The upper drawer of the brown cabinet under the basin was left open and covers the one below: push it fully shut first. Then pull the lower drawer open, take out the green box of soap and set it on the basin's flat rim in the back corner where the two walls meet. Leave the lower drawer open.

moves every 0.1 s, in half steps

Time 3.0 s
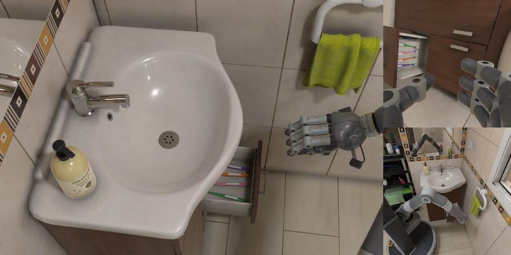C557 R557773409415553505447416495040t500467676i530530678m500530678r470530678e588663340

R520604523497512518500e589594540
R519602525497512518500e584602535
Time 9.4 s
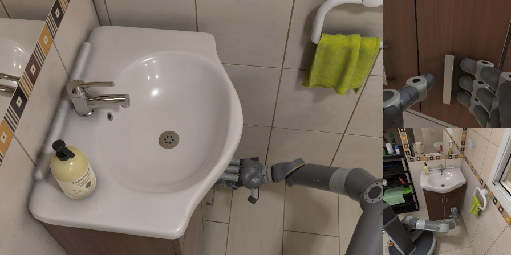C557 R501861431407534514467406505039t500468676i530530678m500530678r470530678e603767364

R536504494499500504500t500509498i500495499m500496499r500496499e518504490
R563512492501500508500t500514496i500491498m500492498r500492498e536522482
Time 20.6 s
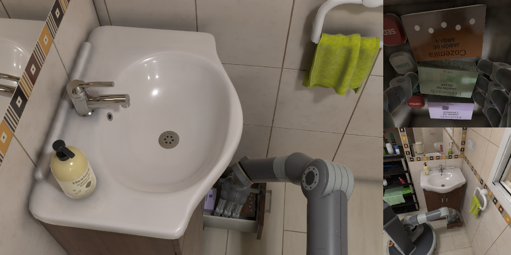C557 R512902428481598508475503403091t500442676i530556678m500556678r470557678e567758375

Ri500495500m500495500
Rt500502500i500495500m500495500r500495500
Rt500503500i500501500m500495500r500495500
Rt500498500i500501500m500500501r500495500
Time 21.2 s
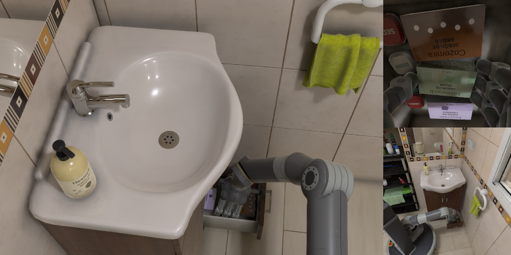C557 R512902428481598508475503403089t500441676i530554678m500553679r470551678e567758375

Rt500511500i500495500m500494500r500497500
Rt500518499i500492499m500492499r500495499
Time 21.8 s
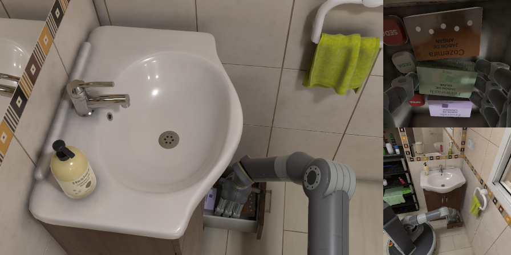C557 R513899428481598508475503403085t500444676i530552678m500552678r470551678e568756374

R513442500
R514436497498500501500
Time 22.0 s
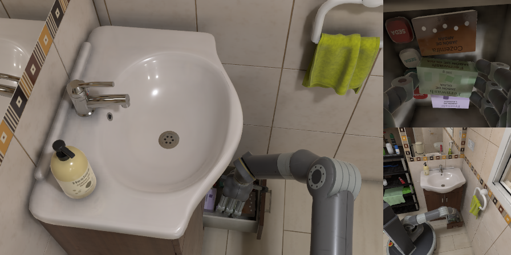C557 R514893428481598508474503403085t500444676i530552678m500552678r470551678e570751372

R515428495499502503500
R516416492499504503500
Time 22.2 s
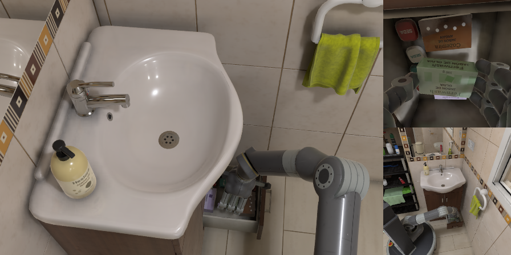C557 R516885427480598508474503404085t500444676i530552678m500552678r470551678e573745369

R520404491499504503500
R522400490499504503500
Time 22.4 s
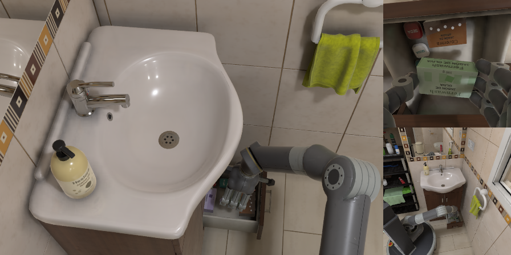C557 R518874426480598509472503404085t500444676i530552678m500552678r470551678e576738365

R525400494499504503500
R526400496499504503500
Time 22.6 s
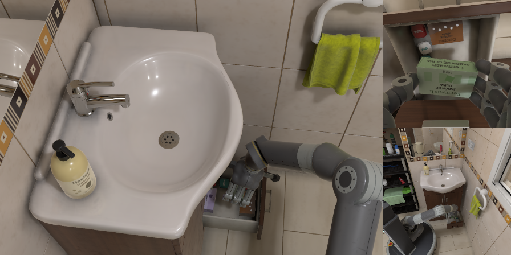C557 R521863425479597509470502405085t500444676i530552678m500552678r470551678e580730359

R529400499499504503500
R531400498499504503500
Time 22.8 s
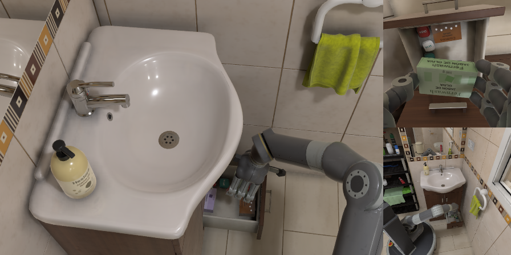C557 R524851425478597510469502405085t500444676i530552678m500552678r470551678e583724354

R531402498499504503500
R531402498499504503500
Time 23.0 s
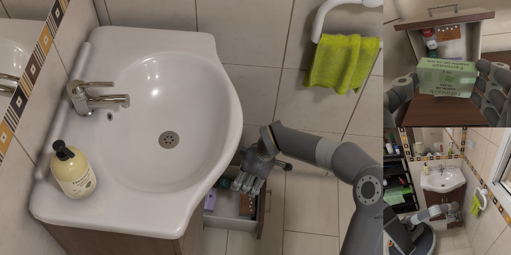C557 R528840425478597510467502406085t500444676i530552678m500552678r470551678e585718348

R532402500499504503500
R534400499499504503500e516468448
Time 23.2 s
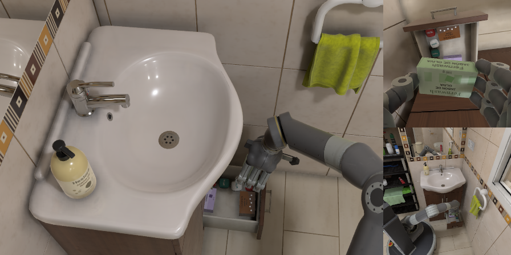C557 R531829424477597510466502406085t500444676i530552678m500552678r470551678e587713341

R534400499499504503500
R532400500499504503500
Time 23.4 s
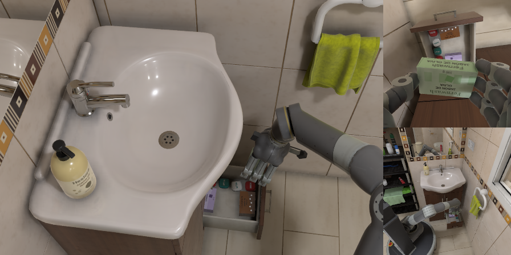C557 R535818424476597511464501407085t500444676i530552678m500552678r470551678e589710335

R529402499499504503500
R531406498499504503500
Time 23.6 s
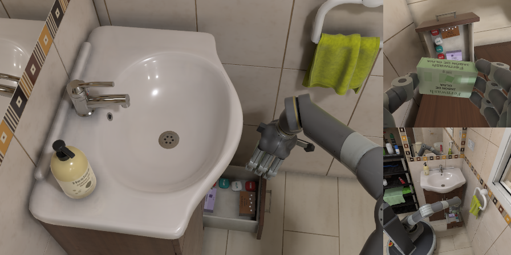C557 R538807424476596511462501407085t500444676i530552678m500552678r470551678e589706330

R530412501499504503500
R523430501
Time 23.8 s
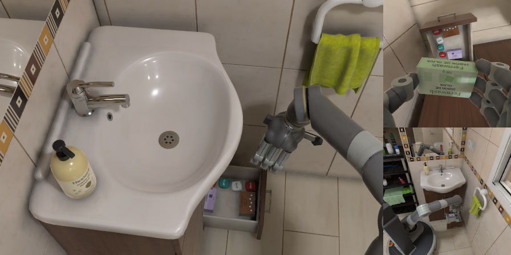C557 R542797423475596511461501408085t500444676i530552678m500552678r470551678e588703325

R515450501498502501500
R506474500
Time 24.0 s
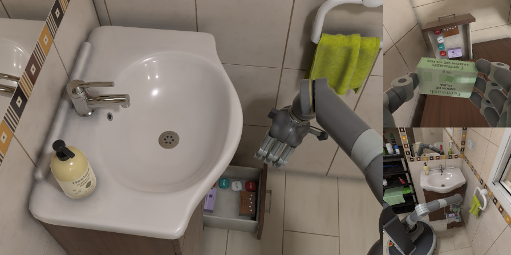C557 R543791423475596511460500408085t500444676i530552678m500552678r470551678e588702324

hold
hold
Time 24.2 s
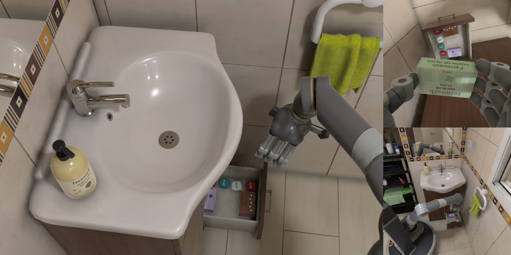C557 R543790423475596511460500408085t500444676i530552678m500552678r470551678e587702323

hold
R503498501
R503492501e502494499
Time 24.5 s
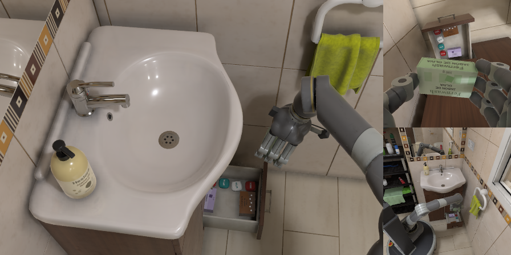C557 R544790424475596511460500408085t500444676i530552678m500552678r470551678e587702323

R500486500e502486499
R499480498e502478499
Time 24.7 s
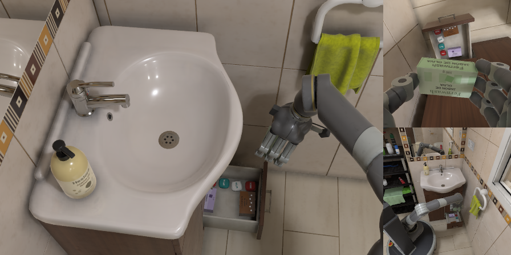C557 R544789424475596511460500408085t500444676i530552678m500552678r470551678e588700323

R500472500e502472499
R500464500e500466500
